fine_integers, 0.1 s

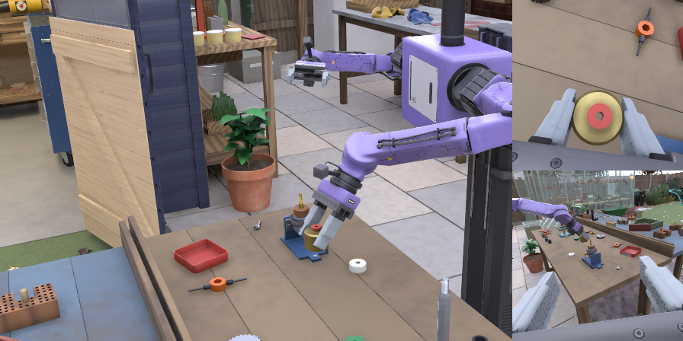R 397 -253 1060, 33 94 -7, 94 -33 11, 94. L 544 433 884, 58 19 -79, 32 -95 0, 51. Camera 822 1690 1543, -12 -93 -36, -99 15 -6
39688,-25259,105971,-14761,-11697,-14885,9400,54356,43262,88388,-28404,-4593,-9734,5055

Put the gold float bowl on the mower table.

39682,-25262,105970,-14759,-11697,-14885,9400,54373,44234,86377,-28270,-4952,-9687,4058
